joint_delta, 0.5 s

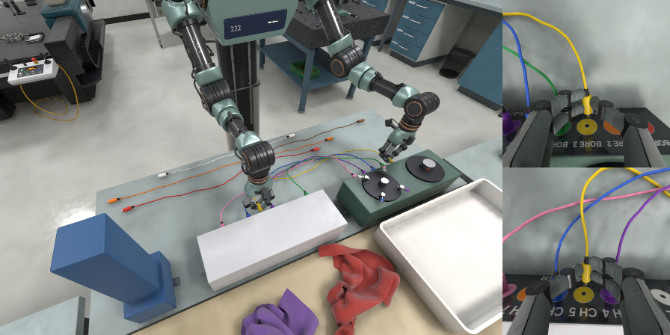R joints 28 -7 68 -6 -95 -92, 567 -181 908, 1 0 -100, -9 100 0, 6, tips 0 -12 144, 12 11 146, -12 12 146. L joints 30 16 61 14 -92 -103, 570 373 908, 1 -1 -100, 9 100 -1, 6, tips 0 13 145, 12 -10 146, -12 -9 146. Torso joints 861. Base. Camera 934 -335 1571, -61 22 -76, 38 93 -3

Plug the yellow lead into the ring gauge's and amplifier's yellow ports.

R526507464512509511494t500517492i500486494m500486494 L522492470486512473494t500483492i500514494m500514494 B500500500
